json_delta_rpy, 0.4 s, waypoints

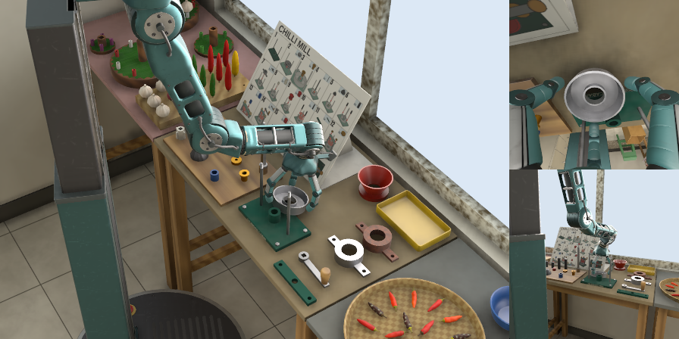R 393 84 40, -21 -9 -97, -27 -95 14, 104, tips 0 -60 153, 52 30 153, -52 30 153. Base. Camera 38 -1448 1590, 12 72 -68, 99 -17 0

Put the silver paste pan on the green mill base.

{"arm": {"position": {"x": -1.6, "y": -0.9, "z": -9.9}, "rotation": {"roll": 0.1, "pitch": -0.2, "yaw": 0.0}, "grip": 0.62, "thumb": {"thumb_x": 0.0, "thumb_y": 4.3, "thumb_z": 0.0}, "index": {"index_x": -6.5, "index_y": -3.5, "index_z": 0.0}, "middle": {"middle_x": 6.5, "middle_y": -3.5, "middle_z": 0.0}}, "base": {"forward": 0.1, "left": 0.0, "turn_left": 0.0}}
